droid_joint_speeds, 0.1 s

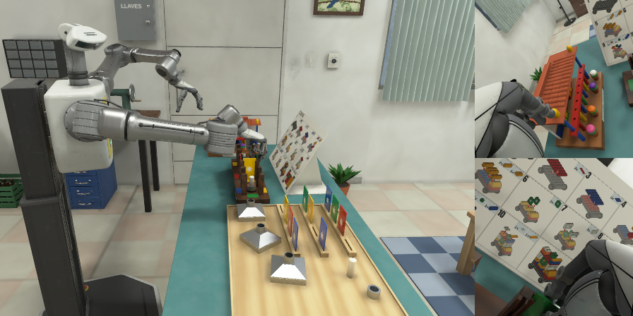R joints 77 31 -80 96 39 -88 101, 727 -24 110, 8 -3 -100, 95 -29 8, 3, tips 17 38 135, 26 57 136, 6 58 135, -11 46 60. L joints 92 96 -77 125 -104 73 -111, 512 333 265, 0 0 -100, -97 -26 0, 104, tips 9 10 133, 25 -112 135, 6 -113 135, -11 -113 131. Torso joints 696. Base. Camera 153 -1310 649, 33 87 -36, 94 -34 1

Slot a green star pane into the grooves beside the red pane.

[0.00, -0.02, 0.00, -0.03, 0.00, 0.01, -0.01, 0.82, -0.001, -0.027, 0.000, 0.000, 0.042, -0.001, 0.000, 0.035, -0.001, 0.000, 0.000, 0.040, 0.00, 0.00, 0.00, 0.00, 0.00, 0.00, 0.00, 0.00, 0.000, 0.000, 0.000, 0.000, 0.000, 0.000, 0.000, 0.000, 0.000, 0.000, 0.000, 0.000, 0.000, 0.000, 0.000, 0.00]
